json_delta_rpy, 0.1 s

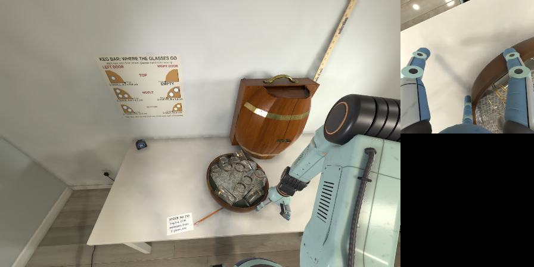R 294 -178 32, -5 2 -100, 75 66 -3, 142, tips 0 -82 147, 70 41 148, -69 42 147. Base. Head -3 43. Camera 52 205 784, 73 -4 -68, -5 -100 0

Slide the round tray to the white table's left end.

{"arm": {"position": {"x": -1.1, "y": 16.3, "z": 1.2}, "rotation": {"roll": 0.0, "pitch": 0.6, "yaw": -2.4}}}
